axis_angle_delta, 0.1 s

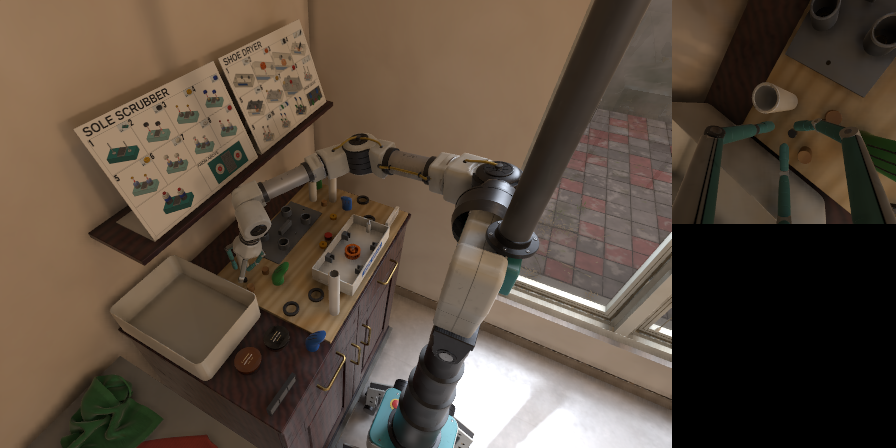R 673 4 57, 34 0 -94, -94 0 -34, 34, tips 0 -23 199, 20 12 199, -20 12 199. Base. Camera 44 551 1019, 33 -64 -69, -89 -46 0

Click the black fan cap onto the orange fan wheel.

position: 0.0 0.2 -1.2; gripper: 3.5; thumb: 0.0 0.0 0.0; index: 0.0 0.0 0.0; middle: 0.0 0.0 0.0
base: 0.0 0.0 0.0
